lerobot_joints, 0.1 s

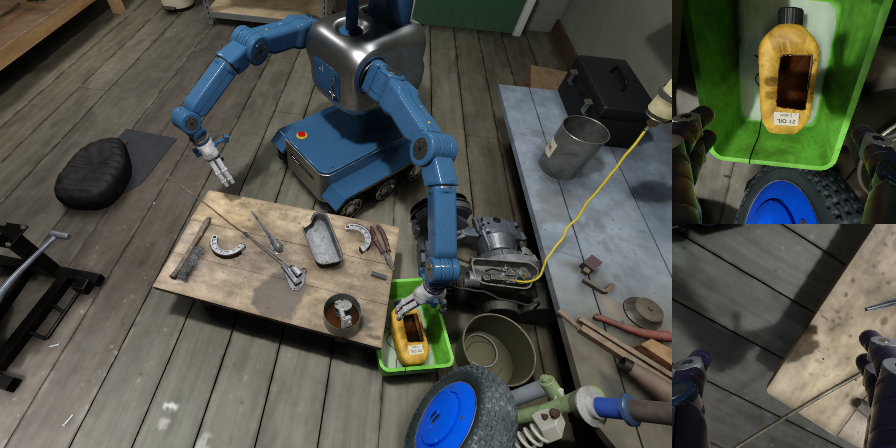R joints 110 -19 46 18 -75 -67, 605 -15 335, -26 13 -96, 22 97 7, 126, tips 0 -75 146, 12 74 147, -12 74 147. L joints 112 72 45 -22 -50 -86, 353 777 228, 8 6 -100, -87 49 -4, 122, tips 0 70 146, 12 -69 147, -12 -69 147. Torso joints 152. Camera 842 941 1253, -37 -46 -80, -81 59 3
{"right_j1.pos": 109.6, "right_j2.pos": -18.6, "right_j3.pos": 45.5, "right_j4.pos": 17.9, "right_j5.pos": -75.4, "right_j6.pos": -67.4, "right_grip.pos": 100, "right_thumb_x.pos": 0.0, "right_thumb_y.pos": -74.9, "right_thumb_z.pos": 145.6, "right_index_x.pos": 11.5, "right_index_y.pos": 73.6, "right_index_z.pos": 146.7, "right_middle_x.pos": -11.5, "right_middle_y.pos": 73.6, "right_middle_z.pos": 146.7, "left_j1.pos": 112.4, "left_j2.pos": 71.5, "left_j3.pos": 44.8, "left_j4.pos": -22.4, "left_j5.pos": -49.7, "left_j6.pos": -85.9, "left_grip.pos": 97, "left_thumb_x.pos": 0.0, "left_thumb_y.pos": 70.1, "left_thumb_z.pos": 145.6, "left_index_x.pos": 11.5, "left_index_y.pos": -68.9, "left_index_z.pos": 147.1, "left_middle_x.pos": -11.5, "left_middle_y.pos": -69.4, "left_middle_z.pos": 146.6, "t1.pos": 152.1}

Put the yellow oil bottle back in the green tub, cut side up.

{"right_j1.pos": 109.6, "right_j2.pos": -18.6, "right_j3.pos": 45.6, "right_j4.pos": 17.9, "right_j5.pos": -75.3, "right_j6.pos": -67.4, "right_grip.pos": 100, "right_thumb_x.pos": 0.0, "right_thumb_y.pos": -74.9, "right_thumb_z.pos": 145.6, "right_index_x.pos": 11.5, "right_index_y.pos": 73.6, "right_index_z.pos": 146.8, "right_middle_x.pos": -11.5, "right_middle_y.pos": 73.6, "right_middle_z.pos": 146.8, "left_j1.pos": 118.8, "left_j2.pos": 72.7, "left_j3.pos": 45.3, "left_j4.pos": -31.1, "left_j5.pos": -54.7, "left_j6.pos": -81.6, "left_grip.pos": 97, "left_thumb_x.pos": 0.0, "left_thumb_y.pos": 70.0, "left_thumb_z.pos": 145.7, "left_index_x.pos": 11.5, "left_index_y.pos": -68.9, "left_index_z.pos": 147.1, "left_middle_x.pos": -11.5, "left_middle_y.pos": -69.5, "left_middle_z.pos": 146.7, "t1.pos": 152.0}
